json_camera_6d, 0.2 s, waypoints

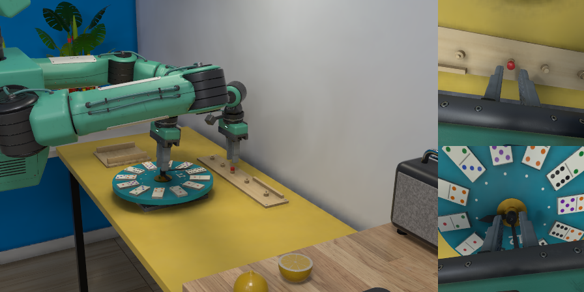R -167 56 1676, -10 95 28, -49 -29 82, 25. L 44 36 1814, 0 94 34, -47 -30 83, 24. Base. Camera 1461, 0 -94 -33
{"right": {"position": [-0.167, 0.056, 1.676], "rotation": [-0.869, 0.059, -0.492, -0.486, -0.293, 0.823], "gripper": 0.025}, "left": {"position": [0.044, 0.036, 1.814], "rotation": [-0.881, 0.157, -0.445, -0.472, -0.297, 0.830], "gripper": 0.024}, "base": [0.000, 0.000, 0.000]}

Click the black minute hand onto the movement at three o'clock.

{"right": {"position": [-0.167, 0.056, 1.676], "rotation": [-0.875, 0.154, -0.460, -0.485, -0.300, 0.821], "gripper": 0.039}, "left": {"position": [0.044, 0.036, 1.814], "rotation": [-0.881, 0.158, -0.445, -0.472, -0.297, 0.830], "gripper": 0.024}, "base": [0.000, 0.000, 0.000]}
